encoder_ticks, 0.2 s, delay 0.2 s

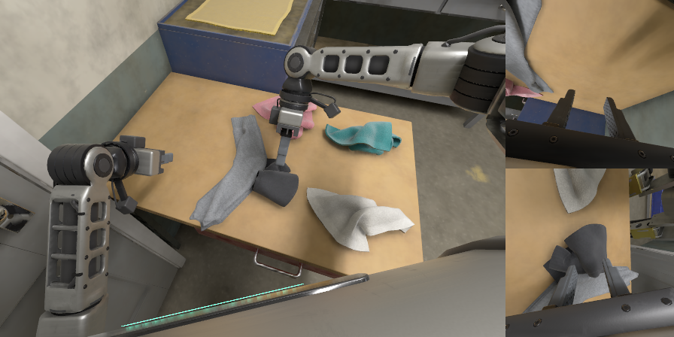R joints 74 35 -96 78 110 -83 -26, 410 -148 892, -44 24 -86, -78 36 51, 40. L joints 2 5 -9 119 12 -81 -7, 460 146 906, 60 -23 -77, 35 94 0, 46. Torso joints 480. Base. Head -12 57. Camera 108 -14 1339, 53 -11 -84, -20 -98 0
2893,2446,951,2931,3294,1104,1750,40,2074,2104,1944,3402,2181,1129,1963,46,480,0,0,2048,1917,2701

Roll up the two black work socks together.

2943,2484,884,3138,3122,1221,1954,44,2074,2104,1944,3402,2180,1130,1963,46,480,0,0,2048,1919,2701
